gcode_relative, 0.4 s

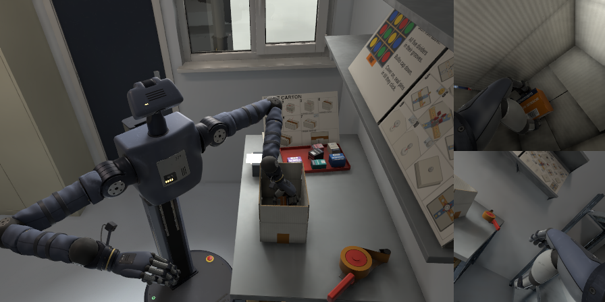R 479 -262 286, 35 35 -87, 62 61 50, 88, tips 15 -5 124, 21 99 125, 4 99 125, -13 99 122, -28 99 105. L 337 379 40, -15 -16 -98, -68 -70 21, 51, tips 15 -13 124, 24 -79 126, 6 -79 125, -10 -43 56, -22 -42 51. Base. Camera 1068 -416 1095, -67 47 -57, 62 78 -8

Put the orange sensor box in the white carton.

T2 G91 G1 X1.0 Y-1.4 Z17.5 A0.0 B0.0 C0.0 S62.4
T2 M100 (thumb) -2.0 22.0 2.0
T2 M100 (index) 0.6 -14.9 1.0
T2 M100 (middle) 0.6 -14.3 1.6
T2 M100 (ring) 0.1 1.9 1.1
